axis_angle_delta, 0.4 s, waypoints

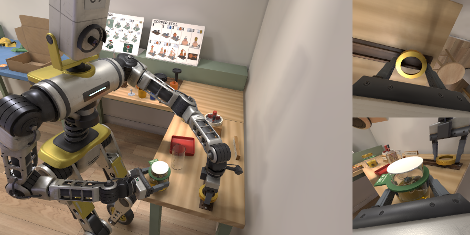R 345 48 46, 48 86 -18, 87 -49 -1, 80. L 539 91 33, 0 0 -100, 24 -97 0, 74. Base. Camera 616 -461 735, -34 75 -57, 88 46 9

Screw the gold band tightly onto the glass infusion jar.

right position: 0.0 0.0 0.0; rotation: 0.15 -0.99 -0.06 0.6; gripper: 7.0
left position: -1.4 -0.3 6.1; rotation: 0.00 -0.02 1.00 12.1; gripper: 6.3
base: 0.0 0.0 0.0
